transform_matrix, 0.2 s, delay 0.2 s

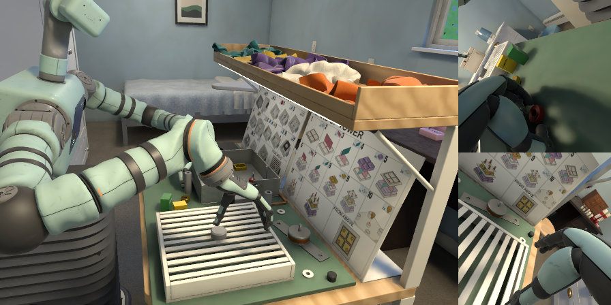R 487 -450 146, 0 0 -100, 97 -26 0, 81, tips 13 -10 103, 18 89 104, 3 90 105. L 440 -20 11, 10 -11 -99, 32 95 -7, 21, tips 13 -16 90, 13 -63 92, 5 -37 63. Base. Camera 296 -978 521, 27 89 -37, 96 -27 4
right matrix: 0.261 0.965 0.000 0.487 0.965 -0.261 0.000 -0.450 0.000 0.000 -1.000 0.146; gripper: 0.081; thumb: 0.013 -0.010 0.103; index: 0.018 0.089 0.104; middle: 0.003 0.090 0.105
left matrix: -0.943 0.317 0.101 0.440 0.306 0.946 -0.111 -0.020 -0.130 -0.074 -0.989 0.011; gripper: 0.021; thumb: 0.013 -0.016 0.090; index: 0.013 -0.063 0.092; middle: 0.005 -0.037 0.063
base: 0.000 0.000 0.000

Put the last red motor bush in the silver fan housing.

right matrix: 0.261 0.965 -0.001 0.487 0.965 -0.261 -0.001 -0.450 -0.001 -0.001 -1.000 0.146
left matrix: -0.943 0.317 0.101 0.440 0.306 0.946 -0.111 -0.020 -0.130 -0.074 -0.989 0.010; gripper: 0.015; thumb: 0.015 -0.020 0.091; index: 0.015 -0.058 0.092; middle: 0.005 -0.037 0.062
